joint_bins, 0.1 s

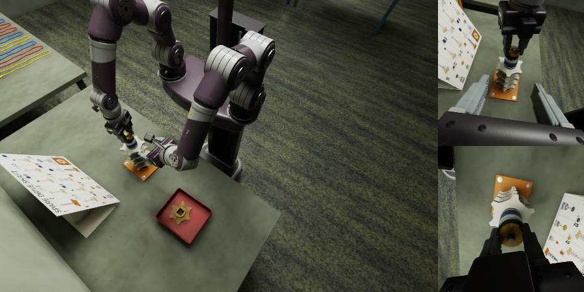R joints -4 13 33 106 0 28 -105, 390 -164 262, 0 0 -100, 94 35 -1, 37. L joints -1 -1 66 81 -112 -62 -139, 395 1 334, -2 -82 -57, -100 2 0, 72. Torso joints 804. Base. Camera 585 408 1001, -45 -27 -85, -57 82 4

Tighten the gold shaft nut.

128 128 128 128 128 127 170 73 128 128 128 128 128 128 128 194 128 128 128 128
